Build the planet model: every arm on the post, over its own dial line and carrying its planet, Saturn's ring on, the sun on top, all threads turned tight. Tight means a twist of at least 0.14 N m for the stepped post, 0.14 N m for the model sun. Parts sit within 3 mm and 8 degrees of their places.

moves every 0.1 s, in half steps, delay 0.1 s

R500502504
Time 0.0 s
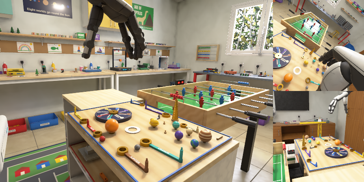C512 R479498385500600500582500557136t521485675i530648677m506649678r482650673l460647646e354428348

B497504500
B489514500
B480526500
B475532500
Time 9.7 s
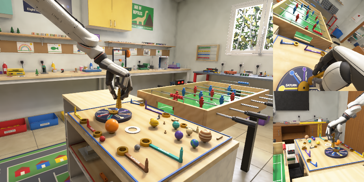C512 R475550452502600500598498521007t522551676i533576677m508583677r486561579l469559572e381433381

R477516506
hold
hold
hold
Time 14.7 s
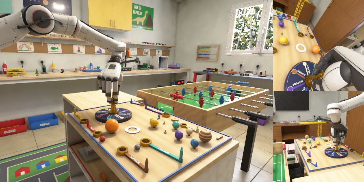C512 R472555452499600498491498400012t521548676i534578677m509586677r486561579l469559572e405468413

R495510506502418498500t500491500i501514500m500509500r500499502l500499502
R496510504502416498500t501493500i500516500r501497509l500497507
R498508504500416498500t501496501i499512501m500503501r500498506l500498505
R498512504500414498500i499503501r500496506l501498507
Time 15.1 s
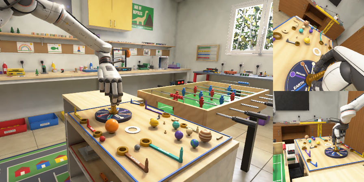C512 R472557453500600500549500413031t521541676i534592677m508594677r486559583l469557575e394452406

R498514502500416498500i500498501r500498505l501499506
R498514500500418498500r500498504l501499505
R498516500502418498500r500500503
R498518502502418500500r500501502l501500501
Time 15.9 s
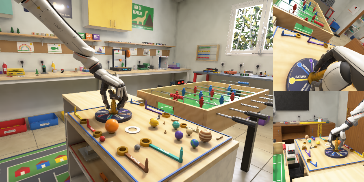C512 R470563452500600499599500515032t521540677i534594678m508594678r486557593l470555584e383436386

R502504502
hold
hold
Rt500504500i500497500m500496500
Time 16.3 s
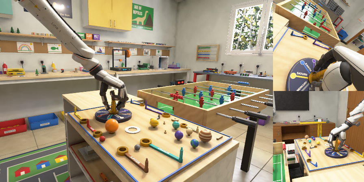C512 R470563452501600500596500528032t521540677i534594678m508594678r486557594l470555584e383435384

Rt500506500i500495500m500494500
Ri500495500m500494500
Rt500505500i500494500m500494500
Rt500500499i500494500m500499500
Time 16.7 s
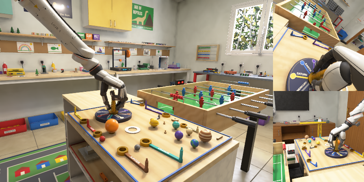C512 R470563452501600500596499528023t521544677i534589678m508589679r486557594l470555584e383435383

Ri500494500
Rt500502500i500499500m500497499
Rt501513497i499496498m500492497r500500498l500500499
Rt502521495i498492497m500489496r500500496l501500496
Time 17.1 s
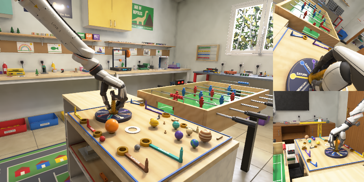C512 R470563452501600500596499528021t521544677i534584679m508588679r486557594l470555584e383435383

Rt502521494i498491497r500500496l501501496
R500502502500504500500m500489495r500500496l501501496
R502504502500528502500r500500496l501501496
R502504504500554502500r500501496
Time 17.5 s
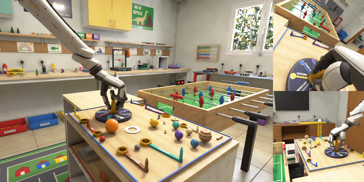C512 R470563452501600500596499527017t521547677i534584678m509587679r486557589l470556580e383435384

R502504504500576500500t502521493i498491497m499488495r500501496l500501497
R500504504498588500500t502524492i498489496m499487494r500501496l500501497
R502504504498594502500t502526491i498488496m499486494r500501496l500501497
R502504504498596502500t502527490m499485493r500501497l500501497
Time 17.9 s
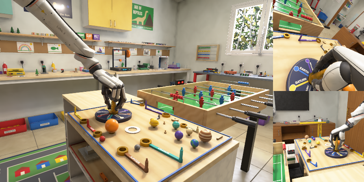C512 R471563452500600501597500476017t522547677i534584678m509587678r486558584l470557576e385439392

R502504504498596502500m499485494r500502497
R502504504498598502500l500501498
R502504504498598504500
R504504504500600504500r499502499
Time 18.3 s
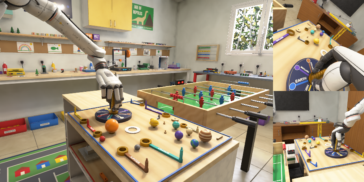C512 R471563452501600501556500417016t522547676i534583678m508587678r486559580l469559573e393452406

R504504502500602504500
R504504502500604502500
R502504502502610502500
R502504502502612502500
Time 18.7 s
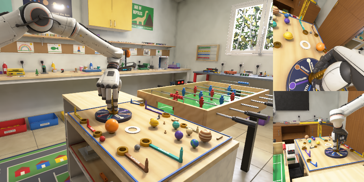C512 R472563452501600499482499402016t522547676i534584678m508587679r486561579l469559572e407471414

R504504502504608502500
R504504502504602502500
R502502502504588502500
R502502502502576502500
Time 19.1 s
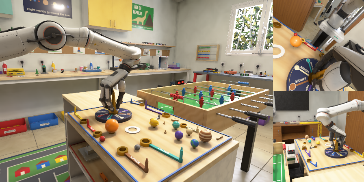C512 R472564451501600499416500446016t522547676i534583678m508587678r486561579l469559572e419485410

R502502504504566502500
R502502504504554500500
R502502504504534500500
hold
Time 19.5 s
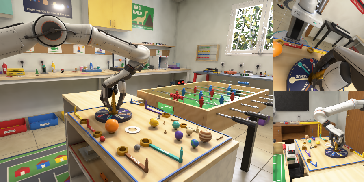C512 R472564451500600498400500493016t522547676i534583678m508586678r486561579l469559572e422480403

hold
R504502504502492500500t501522493i498490496m500488495
R504502504502482500500t500508498i499496499m500495498
R503502506500466498500t500499500i500501500m500501500
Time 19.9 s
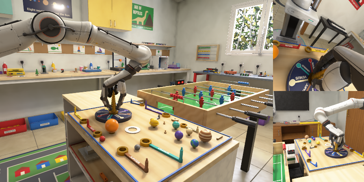C512 R472564451499600500400499496016t522547676i534583678m508587678r486561579l469559572e422479402

R503502506500452498500t499499500
R503502506500438500500t499498500i500501500m500502500
R503504506498426500500t499498500i500501500m500502500
R501506506496410498500t500495499i499505499m500505499r500499501l500499501
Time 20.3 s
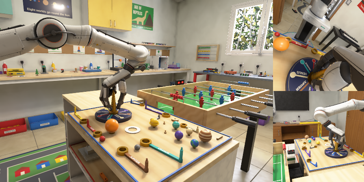C512 R472563452500600501407500464021t522545677i535587679m508589679r486561579l469559572e421484407

R501506506496398498500t500495500i499507499m500506499r500498506l501498505
R499502506496390498500i499507499m500504499r500498505l502496506
R500500504496388498500i500503500m500501500r500498509l501498507
R500500504496392498500
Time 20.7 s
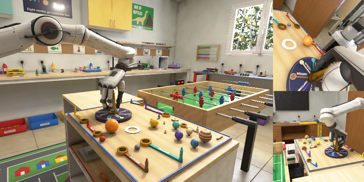C512 R472564452500600501455501411033t522540676i534594678m508595678r486559584l469556576e412478413

R499500506496396498500r500499507l501499504
R497500506498400498500i500499500r500500503l501500502
R496498504498402498500r500500503l501500503
R498498502498402498500
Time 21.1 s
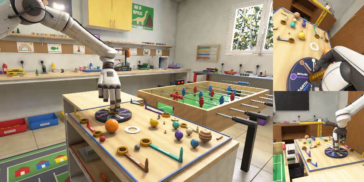C512 R472564453500600501531501405034t522539677i534594678m508594678r486557592l470555582e398459410

R498500502498404498500l500500502
R498502502500404498500
R498500502500406498500
R498500500500406498500
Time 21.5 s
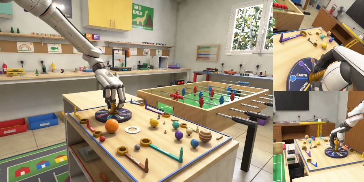C512 R471564453499600500587501450033t522539677i534594678m508594678r486557594l470555584e388444398

R498500500500408498500
R498500500502424498500t499500500
R500500500502440498500
R500500500502466498500
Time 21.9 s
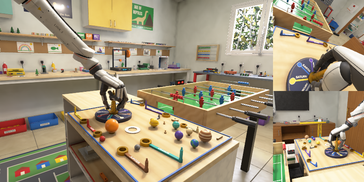C512 R470563452500600499599500514033t522539677i534594678m508594678r486557594l470555584e384436386

R502502500
hold
hold
Rt500503500i500498500m501497500
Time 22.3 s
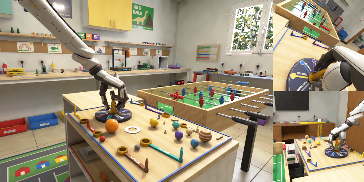C512 R470563452500600500596500528033t521539677i534594678m508594678r486557594l470555584e383435383

Rt500505500i500496500m501495500
Rt500505500m500495500
Rt500504500i500496500m500495500
Rt500504500i500496500m500495500
Rt500501500i500496500m500499500
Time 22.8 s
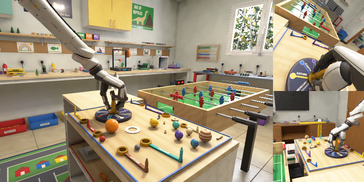C512 R470563452500600500596499528023t521544677i534589678m509589678r486557594l470555584e383435383

Rt500499500i500496500
Ri500496500
Rt501507498i499499499m500495498r500500499
Rt501517496i498494498m499491497r500500496l501501497
R500502502498504500500t502521494i498492497m499489496l501501496
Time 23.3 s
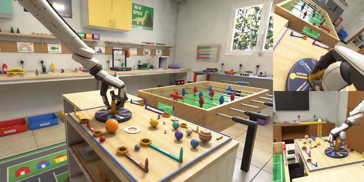C512 R470563452500600500596499528021t521545677i534585678m509588678r486557594l470555584e383435383

R500502504498524502500r500500496
R502504504500546502500i498490497m500489496r500500496l501501496
R502504504500566500500t502521494r500500496
R502502504498580500500t502524492i498489496m500487495r500501496l501501497
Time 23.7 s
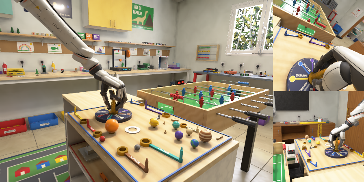C512 R470563452500600500599500511018t521547676i534585678m508587678r486557589l470556580e383436386

R501504506498584500500t502526491i498488496m499486494r500501496l500501497
R501504506498588502500t502527491r500501496l500501497
R502504504498588502500r500501496l500501497
R504504504498588502500r499501497l500501497
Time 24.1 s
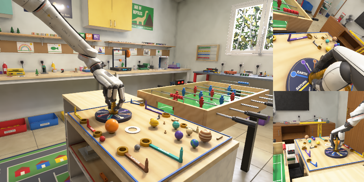C512 R471563452501600501587500451017t521547676i534585678m508587678r486558583l470558575e387443397

R504504504498588502500
R504504504500590502500t503526491r499502498l500501499
R504504502500592502500
R504504502500592504500
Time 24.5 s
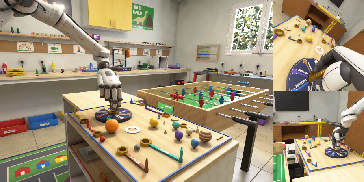C512 R471563452501600500537500407017t521547676i534585678m508587678r486559580l469559573e397457409

R504504502502596504500
R504504502502598502500
R504504502502604502500
R504504502502604502500
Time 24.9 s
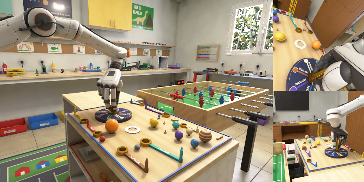C512 R472563452501600499467500406017t521547676i534585678m508587678r485560580l469560572e409475414

R504504502502598502500
R504502502502590502500
R504502502502578502500
R504502502504568502500
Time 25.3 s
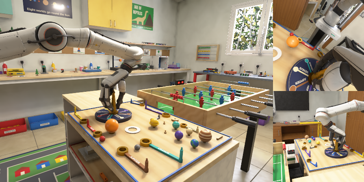C512 R472563451501600499412500452017t521547677i534585678m508587678r485560580l469560572e420485409

R504502502504556500500
R504502502502544500500
R502502502502526500500
hold
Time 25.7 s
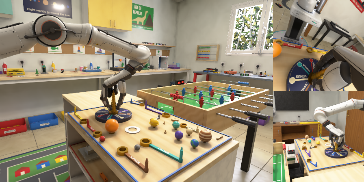C512 R472564451500600498400500494017t521547676i534585678m508587678r485560580l469560572e422481403

hold
R504502504502500500500
hold
Rt501526491r500501499
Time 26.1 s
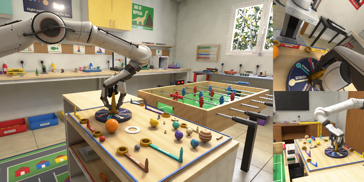C512 R472564451500600500400500498017t521548676i534585678m508587678r485560580l469560572e422479402

Rt501519494i498491497m500489496
R502502504500494498500t500507498i499497499m500496498r500500499
R502502504500484498500t500499500i500501500m500501500r500499500
R504502504500466500500t500499500i500501500m500501500
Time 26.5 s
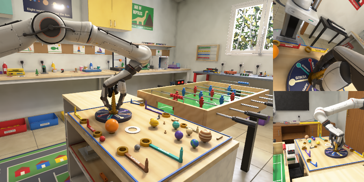C512 R472564451500600500400500496018t521547676i534586678m508587678r486561579l469560572e422479402

R504502504500452500500t500498500i500501500m500502500
R502504504498438500500t500498500i500501500m500502500
R502506504496428500500t500494500i500505500m500505500r500500502l500499502
R501506506496412498500i500506500m500506499r500499502l500500504
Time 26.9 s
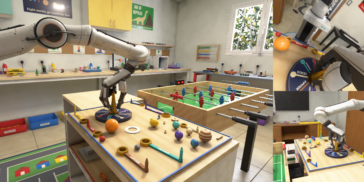C512 R472563451500600501407500463023t521545677i534588678m508590679r486560580l469560572e421483407

R499504508498398498500i500504500m501503499r500498508l500498505
R497502508496392500500r500498506l501497508
R499502506496392498500
R497502506496392498500m500499500r500500503l501498504
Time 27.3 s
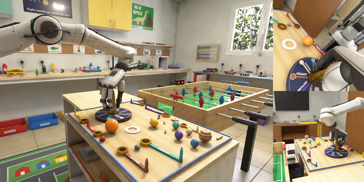C512 R472564452500600502455501411033t521540677i534593678m509595678r486558587l469557579e412478413

R498500504496396498500r500500503l501500502
R498500504498400498500r500500503l501500502
R498500504498402498500r500500503
R496500504498402498500r500500503l500500501
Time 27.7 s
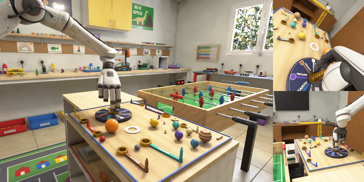C512 R472564452499600501532501405033t521540677i534593678m509594678r486557590l470556583e398459410

R496500504500404498500
R496500502500406498500
R498502502500406498500r500500501
R498502502502408498500
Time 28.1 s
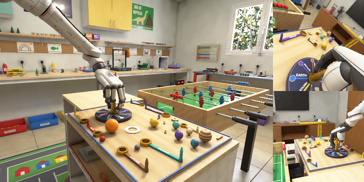C512 R471563452499600499587501451033t521540677i534593678m509594678r486557593l469556584e388444398

R498500500502412498500
R498500500502422498500
R498502500502440498500
R500502500502466498500
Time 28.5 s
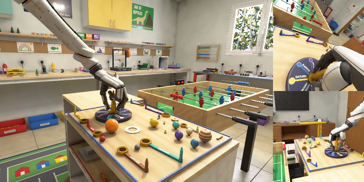C512 R470564452500600499599501514033t521540677i534593678m509594678r486557594l469556584e384436386

hold
hold
Rt500503500i500497500m500498500
Rt500505500i500494500m500495500
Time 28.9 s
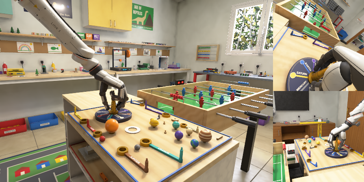C512 R470563452500600500596500528033t521540677i534593678m509594678r486557594l469556584e383435383

Rt500505500
Rt500504500i500494500m500495500
Rt500504500i500494500m500495500
Rt499500500i499498500m500499500
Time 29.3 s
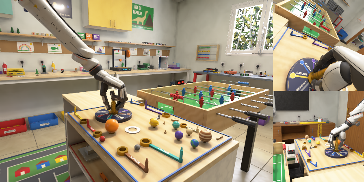C512 R470563452500600500596500528022t522545677i534588678m509589678r486557594l469556584e383435383

Rt501509497i498495498m500496498r500500498l501500499
Rt502520494i498491496m499492496r500500496l501501496
R500504504500504500500t503527491i498486495m499488495r500500496
R500502504500528502500r500500496l501501496
R501502506500554502500i497486495m500487495r500500496l501501497
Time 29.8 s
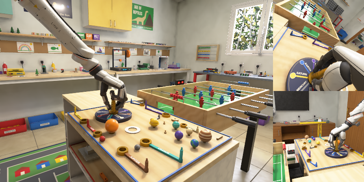C512 R470564452500600500596499527018t521547676i534586678m508587677r486557590l470557581e383435383

R501504506498574500500r500500496l500501497
R501504506498588500500t503526491r500501496l500501497
R503504508498594500500r500501496l500501497
R503504506498594502500
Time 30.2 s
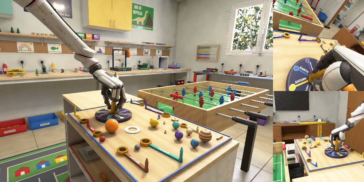C512 R471563452500600501597500475017t521547676i534585678m509587678r486557585l470558577e385439392

R503504506498596502500i498487496r499501496l500501497
R503504506500598502500
R504504504500598502500
R506504505500600502500r500502499l500500499
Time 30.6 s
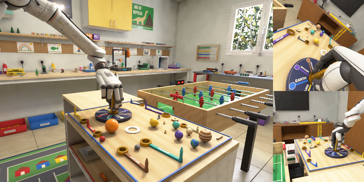C512 R471563452501600500556500417017t520547676i534585678m509587678r486559581l469559573e393452406

R506504505500604502500
R506504505502606502500
R506504503502610502500
R506504503502612502500
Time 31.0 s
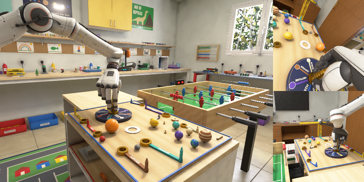C512 R472563452501600499482500402017t520547676i535585678m509587678r486560580l469559573e406471414

R506504503502606502500
R504504502504596502500t505526491r499501499
R504502502504588502500
R504502502504578502500
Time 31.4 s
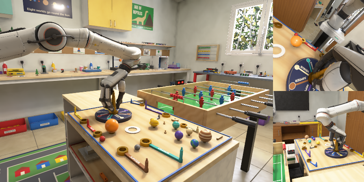C512 R472564452501600499417500444017t520547676i535585678m509587678r486560580l469559573e419485411

R504502502504566502500
R504502502502554500500
R504502502502534500500
R504502502504514500500
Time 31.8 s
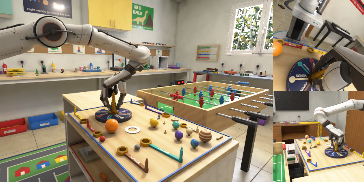C512 R472564451500600498400500492017t521547676i535585678m509587678r485561579l469559572e422481404

hold
hold
R502502504500492498500t504522493i497489496m499488495
R502502504500484498500t502509497i499495498m500495498
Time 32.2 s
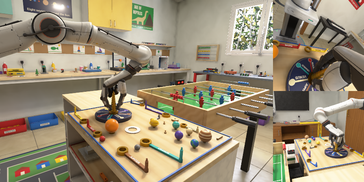C512 R472564451499600500400499498017t521548676i535585678m509587678r485561579l469559572e422479402

R502502504500468500500t499500500i500501500m500501500
R504502504500452500500t499499500
R504504504498438500500t499499500i500501500m500502500
R502504504498426500500t500498500i500501500m500502500
